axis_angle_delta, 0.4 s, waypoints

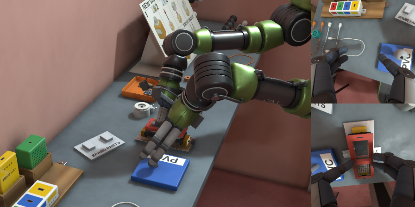R 482 154 48, 3 -5 -100, 0 -100 5, 38, tips 0 -27 129, 12 28 132, -12 28 132. L 431 395 138, 48 32 -82, 13 -95 -29, 70, tips 0 44 144, 12 -43 145, -12 -43 145. Camera 157 1151 712, 30 -82 -49, -94 -35 2

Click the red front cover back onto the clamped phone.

right position: 0.0 0.0 -0.9; rotation: -0.17 -0.98 0.02 0.4; gripper: 2.2; thumb: 0.0 0.9 -0.4; index: 0.0 -0.8 -0.3; middle: 0.0 -0.8 -0.3
left gripper: 7.0; thumb: 0.0 0.0 0.0; index: 0.0 0.1 -0.1; middle: 0.0 0.1 -0.1
